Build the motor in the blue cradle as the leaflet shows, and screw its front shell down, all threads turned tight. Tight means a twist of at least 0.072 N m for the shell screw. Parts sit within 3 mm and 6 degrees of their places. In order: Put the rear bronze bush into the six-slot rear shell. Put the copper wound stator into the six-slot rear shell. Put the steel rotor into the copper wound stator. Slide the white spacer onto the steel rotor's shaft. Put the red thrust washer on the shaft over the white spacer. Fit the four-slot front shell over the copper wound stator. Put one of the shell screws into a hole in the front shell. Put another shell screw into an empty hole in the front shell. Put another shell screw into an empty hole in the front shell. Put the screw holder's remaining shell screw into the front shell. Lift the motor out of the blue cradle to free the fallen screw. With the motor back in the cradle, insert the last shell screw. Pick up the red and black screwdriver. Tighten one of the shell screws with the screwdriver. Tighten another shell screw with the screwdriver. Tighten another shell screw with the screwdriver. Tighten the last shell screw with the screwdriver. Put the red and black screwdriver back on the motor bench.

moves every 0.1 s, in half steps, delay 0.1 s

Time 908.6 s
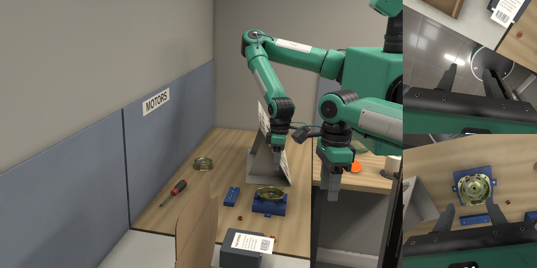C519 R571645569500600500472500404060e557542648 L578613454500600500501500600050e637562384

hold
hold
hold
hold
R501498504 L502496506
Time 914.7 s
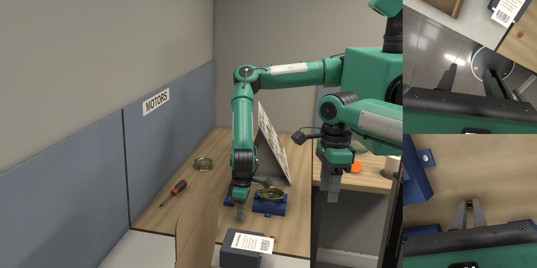C519 R537683543500600500471500404013e548573619 L578613454500600500501500600050e638562384

R526442521
R546444532
R561454546
R572464557
R580470561
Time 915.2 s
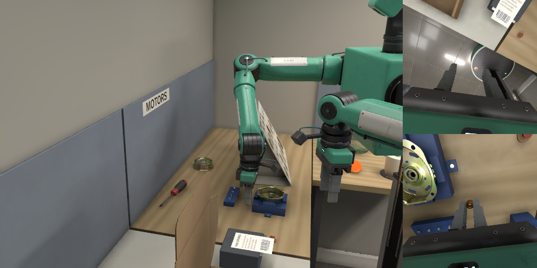C519 R545669550500600500471500404013e548563628 L578613454500600500501500600050e638562384

R579472559
R574480556e514480544
R566490549e511486536
R541512531
R517530515
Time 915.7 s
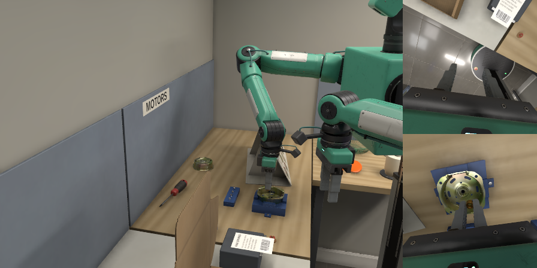C519 R565663565500600500471500404013e552557641 L578612454500600500501500600050e638562384

R506538506
R503532501e501536502
R502518499e502528506
Re502514506
hold
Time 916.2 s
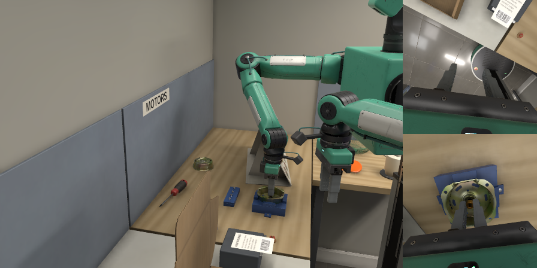C519 R567671566501600500471500404013e552564642 L577613454500600500501500600050e638561384

hold
hold
hold
hold
R503502503
R503506503
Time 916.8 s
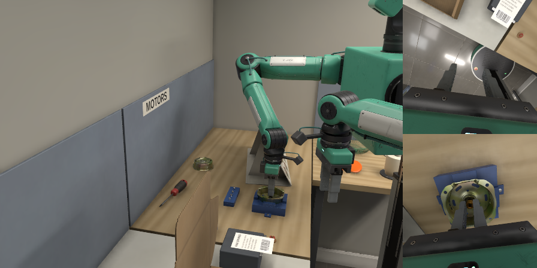C519 R567671566500600500471500404013e553565643 L578613454500600500501500600050e638562384

R503510501
R501510502
R501510502
R501510502
hold
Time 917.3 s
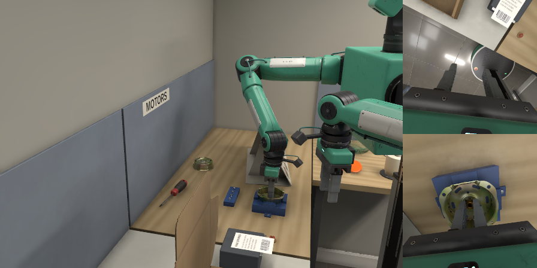C519 R567674567500600500471500404013e553567642 L578613454500600500501500600050e638562384

R503498501
hold
hold
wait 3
R501500502500500500510
R501500502500500500509
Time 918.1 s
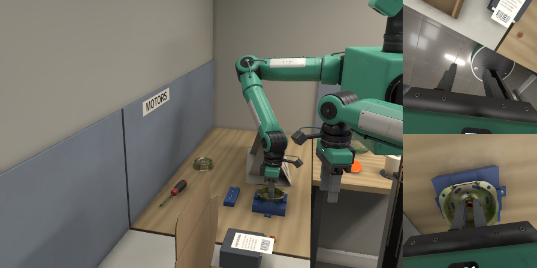C519 R567674566500600500471500404013e553567642 L578613454500600500501500600050e638562384

hold
hold
R503494503
R503472503
R496452501498500501540
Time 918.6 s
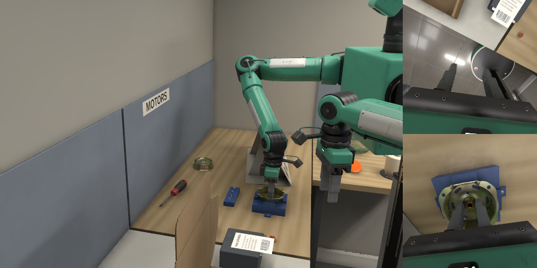C519 R567674567501600500471500404022e553567642 L578613454500600500501500600050e638562384

R472456496498500501540
R445470492500500500540
R421484489500500500540
R408496487500500500532
R403500486e492498475
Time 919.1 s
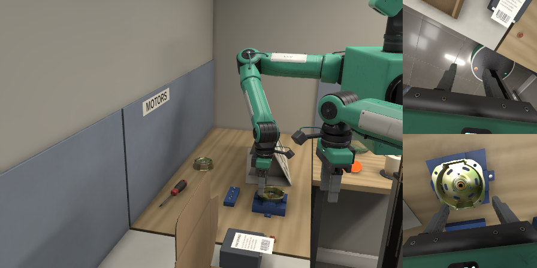C519 R553665564500600500471500404105e553560643 L578613454500600500501500600050e638562384

R405500486 Le496500501
R405498486
R406500488
R406502488
R403500486
